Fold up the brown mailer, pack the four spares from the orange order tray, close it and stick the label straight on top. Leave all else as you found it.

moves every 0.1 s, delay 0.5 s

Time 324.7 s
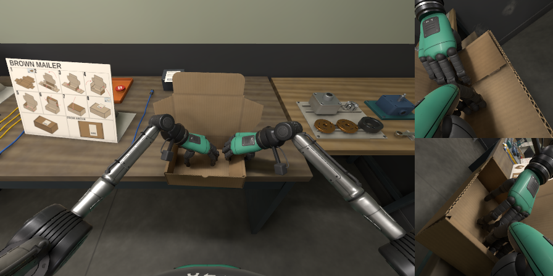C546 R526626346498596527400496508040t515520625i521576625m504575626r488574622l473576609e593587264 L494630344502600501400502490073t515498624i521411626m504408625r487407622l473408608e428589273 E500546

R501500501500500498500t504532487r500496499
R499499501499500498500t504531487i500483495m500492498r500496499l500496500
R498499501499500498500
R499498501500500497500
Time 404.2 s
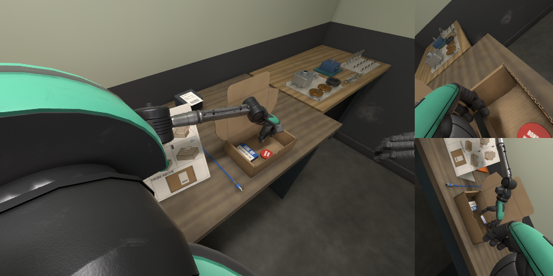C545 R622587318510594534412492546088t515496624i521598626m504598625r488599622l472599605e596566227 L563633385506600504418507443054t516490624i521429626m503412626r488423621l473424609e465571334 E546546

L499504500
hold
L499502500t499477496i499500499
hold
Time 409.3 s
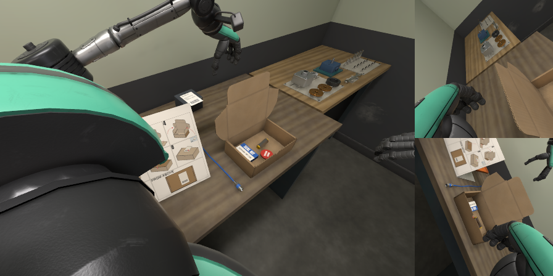C545 R622587318510594534412492546088t515496624i521598626m504598625r488599622l472599605e596566227 L511559395497599513431508428081t515502624i521405625m504405625r488405622l472404606e423534333 E546546

L453529503505498500500
L452529501
L451527499500502500500
L451526498498503499500
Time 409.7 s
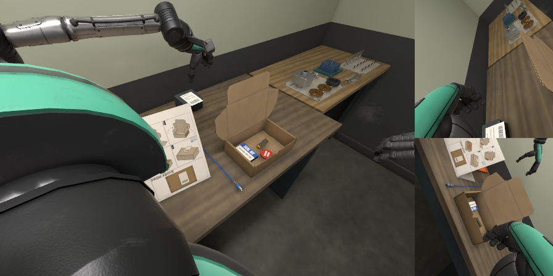C545 R622587318510594534412492546088t515496624i521598626m504598625r488599622l472599605e596566228 L491567400495596527445519419081t515502624i521405625m504405625r488405622l472404606e409517320 E546546

L450525497497505499500
L450524497496505499500
L449523496495506498500
L450523494494506498500
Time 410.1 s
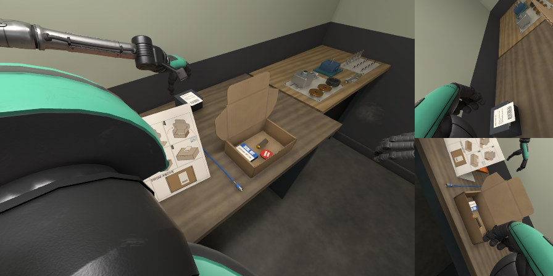C545 R622587318510594534412492546088t515496624i521598626m504598625r488599622l472599605e596566227 L471580402494594534448526419081t515502624i521405625m504405625r488405622l472404606e404510310 E546546

L450522492494507499500
L451523491493507499500
L451522489493507499500
L451522487493507499500
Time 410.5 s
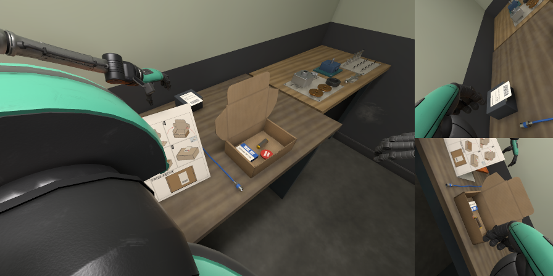C545 R622587318510594534412492546088t515496624i521598626m504598625r488599622l472599605e596566227 L450591401498595531443524421081t515502624i521405625m504405625r488405622l472404606e403505306 E546546

L452522485493507500500
L453522483493508500500
L455522479493508501500
L456521475493507501500
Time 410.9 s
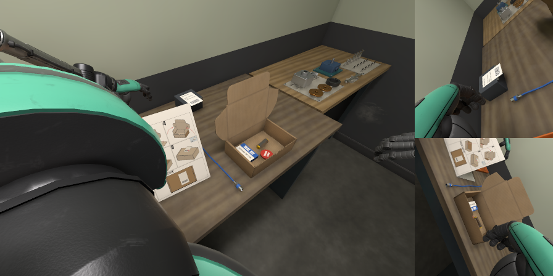C545 R622587318510594534412492546088t515496624i521598626m504598625r488599622l472599605e596566227 L429601397502597522436519425081t515502624i521405625m504405625r488405622l472404606e409500310 E546546

L460520471494507502500
L464519468495507503500
L472516467496506504500
L480513469497505504500
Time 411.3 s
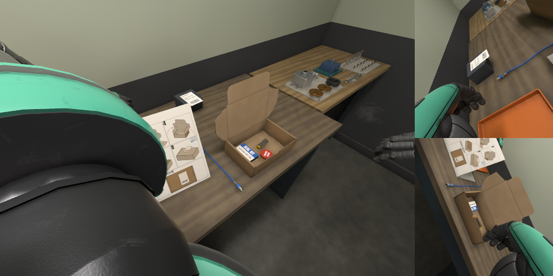C545 R622587318510594534412492546088t515496624i521598626m504598625r488599622l472599605e596566227 L409610390505599512428512431081t515502624i521405625m504405625r488405622l472404606e410507316 E546546

L489507479498503503500
L496503491
hold
hold
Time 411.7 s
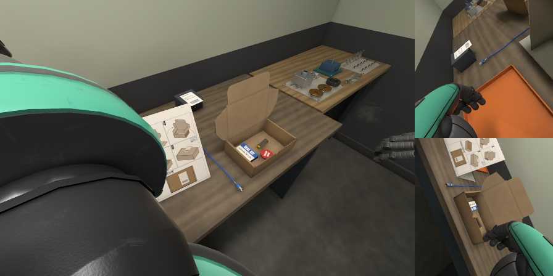C545 R622587318510594534412492546088t515496624i521598626m504598625r488599622l472599605e596566227 L391619378504600503421505439081t515502624i521405625m504405625r488405622l472404606e409517319 E546546

hold
hold
L502512498t500495500i500505500m500505500r500504500l500504502
L504524496t500489500i500511500m500510500r500510500l500509503
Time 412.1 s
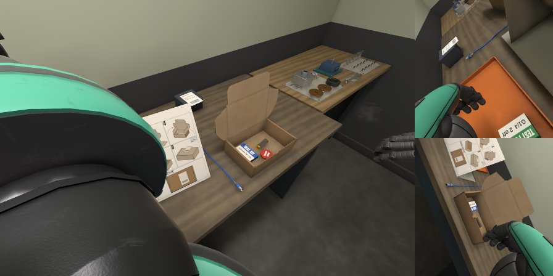C545 R622587318510594534412492546088t515496624i521598626m504598625r488599622l472599605e596566228 L386623369500600500418500442081t515502624i521405625m504405625r488405622l472404606e408518319 E546546

L505529494t500493501i500504501m500502501r500507500l500506502
L505526493t501478499i500511500m500506500r500507500l500506501
L505520493t500498500i500503500r500502500
L504515494t500491499i500505499r500503500
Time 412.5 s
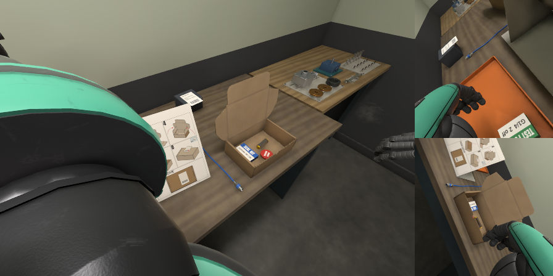C545 R622587318510594534412492546088t515496624i521598626m504598625r488599622l472599605e596566227 L386623369500600500418500442081t515502624i521405625m504405625r488405622l472404606e408518319 E546546

L503511495t499507500i500499500r500501500
L502510497i500499500
L501509498t500505500
L501508500
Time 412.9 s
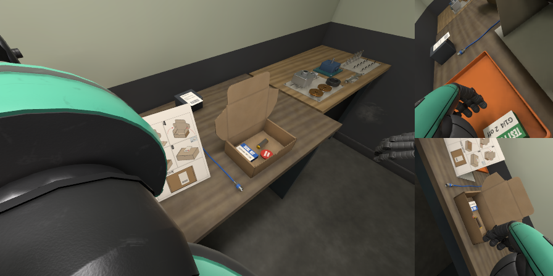C545 R622587318510594534412492546088t515496624i521598626m504598625r488599622l472599605e596566227 L388635366500600500418500442056t516486625i521416626m504413625r488414622l472412609e409525321 E546546

L502505501
L503502502
L505500503
L506500503
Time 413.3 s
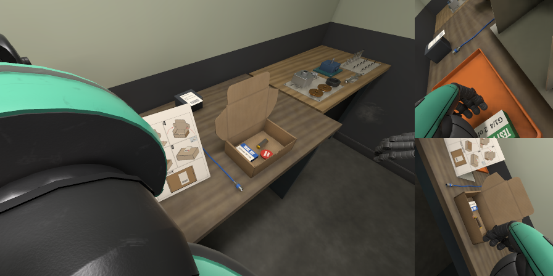C545 R622587318510594534412492546088t515496624i521598626m504598625r488599622l472599605e596566227 L389640365500600500418500442058t515489624i521417625m504416625r488415622l472414609e409528322 E546546

L502501501
L498502499
L498505499
L499507499
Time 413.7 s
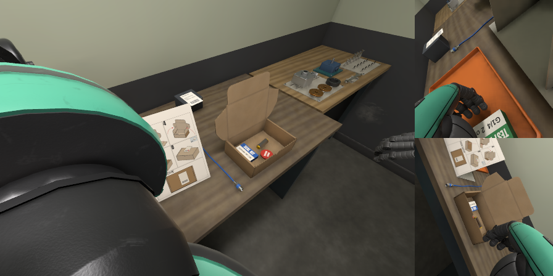C545 R622587318510594534412492546088t515496624i521598626m504598625r488599622l472599605e596566227 L390642365500600500418500442060t515491624i521417625m504416625r488415622l472414609e410530322 E546546

L500507499
L500505500
hold
hold
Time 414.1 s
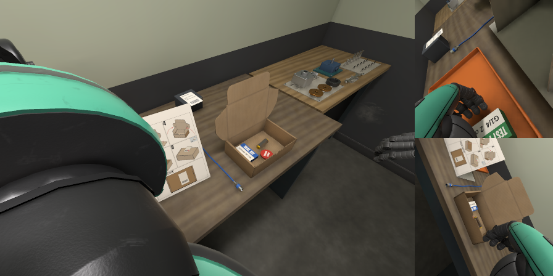C545 R622587318510594534412492546088t515496624i521598626m504598625r488599622l472599605e596566227 L390642366500600500418500442059t515491624i521416625m504416625r488415622l472414609e410530322 E546546

hold
Lt500494500i500505500m500505500r500505500l500506500
hold
Li500505500m500505500r500505500l500505500
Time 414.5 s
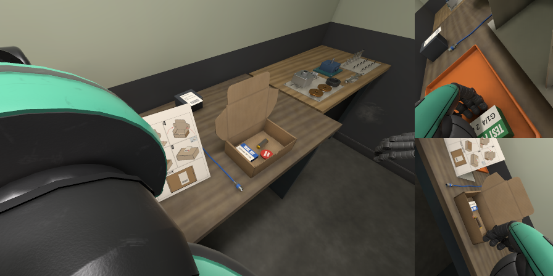C545 R622587318510594534412492546088t515496624i521598626m504598625r488599622l472599605e596566227 L390645366500600500418500442059t515491624i521416625m504416625r488415622l472414609e410533323 E546546

L500500500t500501500i500505500m500505500r500505500l500505500
Li500505500m500505500r500505500l500505500
Li500505500m500505500r500505500l500505500
Li500505500m500505500r500505500l500505500
Li500505500m500505500r500505500l500505500
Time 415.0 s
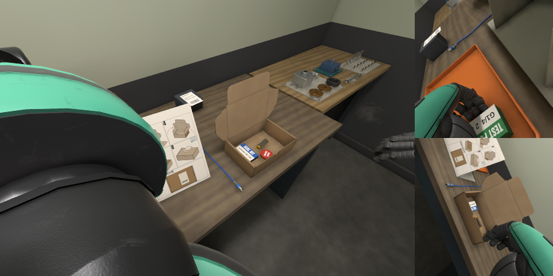C545 R622587318510594534412492546088t515496624i521598626m504598625r488599622l472599605e596566227 L390645366500600500418500442051t515487624i521421625m504420625r488419622l473419609e410534323 E546546

Li500501500m500505500r500505500l500505500
Li500499500m500505500r500505500l500505500
Lm500502500r500505500l500505500
Lt500490499i500505499r500504500l500503500
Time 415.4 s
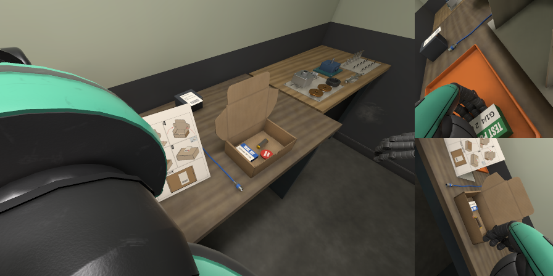C545 R622587318510594534412492546088t515496624i521598626m504598625r488599622l472599605e596566227 L390645366500600500418500442047t515488624i521426626m504425625r488425622l473425609e410534323 E546546

Lt501482498i500510498m500502499r500502499
Lt501476496i500512497m500504498r500503499
L500493501t500478497
L500482503500499500500t500478496i500512497m501507498l500502500
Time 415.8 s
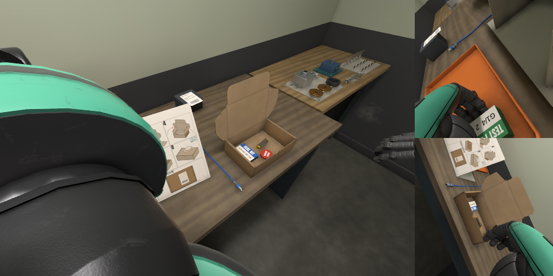C545 R622587318510594534412492546088t515496624i521598626m504598625r488599622l472599605e596566227 L390645366500600500418500442045t515489624i521428626m504430625r488431622l473431609e410534323 E546546

L501472510502497500500
L503466520503494501500
L507464530505491501500
L512465538507489501500
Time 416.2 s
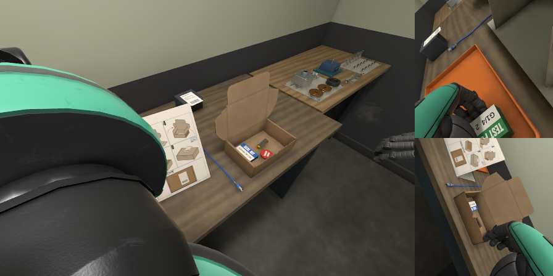C545 R622587318510594534412492546088t515496624i521598626m504598625r488599622l472599605e596566227 L390645366500600500418500442041t516486624i521430625m504430625r487432622l473433609e410534323 E546546

L517468541508488501500
L521469541508487501500
L526469538508488500500
L531469534508489500500
